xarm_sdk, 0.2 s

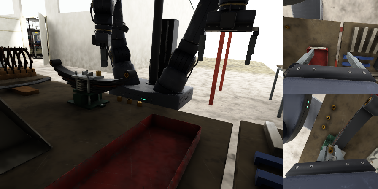R 378 -29 174, 0 0 -100, 82 57 0, 25. L 377 423 233, 0 0 -100, 0 100 0, 110. Base. Camera 914 484 258, -82 -49 -28, -53 85 5
right.set_servo_cartesian([377.7, -28.6, 174.2, 179.9, -0.3, 125.1])
right.set_gripper_position(196)
left.set_servo_cartesian([376.8, 423.2, 233.5, -179.9, -0.1, -180.0])
left.set_gripper_position(850)
base.move(0.0, 0.0, 0.0)

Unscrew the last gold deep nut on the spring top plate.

right.set_servo_cartesian([387.1, -47.9, 165.0, 180.1, 0.0, 121.1])
left.set_servo_cartesian([376.6, 423.2, 233.5, -179.9, -0.1, -180.0])
